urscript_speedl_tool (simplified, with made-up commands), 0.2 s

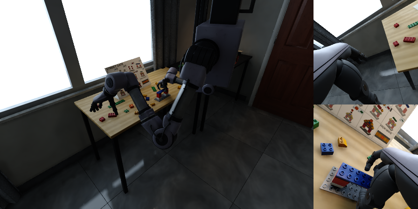R 41 722 1313, 2 100 -4, -62 4 78, 26, tips 15 18 109, 23 75 110, 5 44 68, -11 41 61, -27 38 55. L -267 501 710, 0 100 0, 90 0 -44, 96, tips 15 12 123, 26 -105 124, 5 -106 125, -16 -106 122, -40 -102 103. Base. Camera 789, -1 55 83, 100 1 0

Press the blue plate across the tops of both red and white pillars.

right: speedl(in_tool([0.000, 0.000, 0.000, 0.00, 0.00, 0.00]), a=5)
right: rq_move(184)
right: set_thumb([0.000, 0.000, 0.000])
right: set_index([0.000, 0.000, 0.000])
right: set_middle([0.000, -0.001, 0.025])
right: set_ring([0.001, 0.000, 0.006])
right: set_little([-0.004, 0.000, 0.013])
left: speedl(in_tool([0.000, 0.000, 0.000, 0.00, 0.00, 0.00]), a=5)
left: rq_move(0)
left: set_thumb([0.000, 0.000, 0.000])
left: set_index([0.000, 0.000, 0.000])
left: set_middle([0.000, 0.000, 0.000])
left: set_ring([0.000, 0.000, 0.000])
left: set_little([0.000, 0.000, 0.000])
set_base([0.000, 0.000, 0.00])
